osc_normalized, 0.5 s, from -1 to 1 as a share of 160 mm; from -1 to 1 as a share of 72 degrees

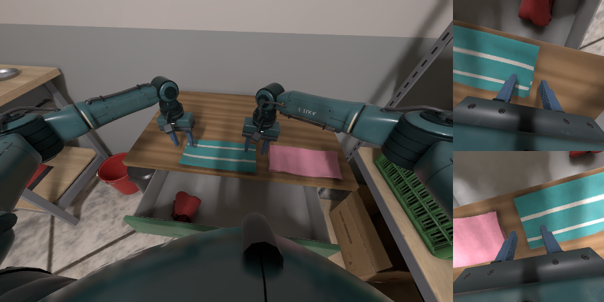R 536 -27 850, 0 8 -100, 0 100 8, 48. L 530 234 851, -1 -8 -100, 0 100 -8, 48. Base. Camera 108 12 1294, 67 10 -73, 15 -99 0

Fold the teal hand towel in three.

[0.000, -0.003, -0.188, 0.000, 0.000, 0.000, 0.13, 0.000, 0.001, -0.195, 0.000, 0.000, 0.000, 0.13, 0.000, 0.000, 0.000]
